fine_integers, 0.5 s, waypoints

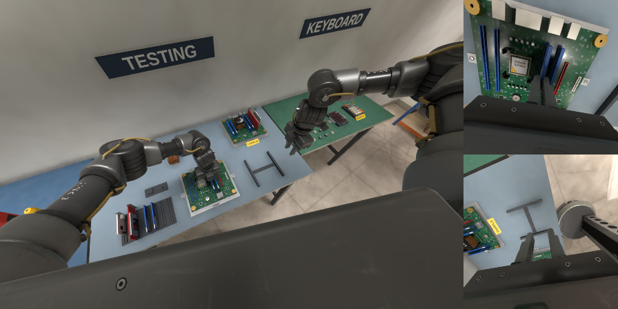R 442 -339 268, 0 0 -100, -99 -13 0, 28. L 472 27 67, 0 0 -100, 20 -98 0, 5. Base. Camera 119 -15 814, 53 -11 -84, -20 -98 0
44184,-33876,26803,-23598,20733,56,2834,47180,2713,6675,31209,3163,-39,462,0,0,0

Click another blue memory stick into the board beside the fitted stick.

44177,-33862,26809,-23596,20734,56,2834,47189,2956,6096,31289,3177,17,0,11,1,-1
